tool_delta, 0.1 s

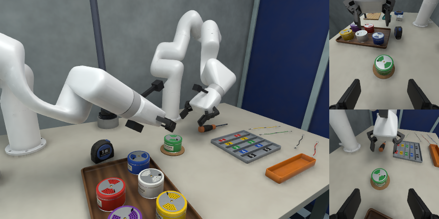R -4 234 580, 54 56 63, 76 0 -65, 89. L 119 271 730, -64 56 -53, -64 0 77, 89. Camera 381, 1 31 95, 100 -4 0

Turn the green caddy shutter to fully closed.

done
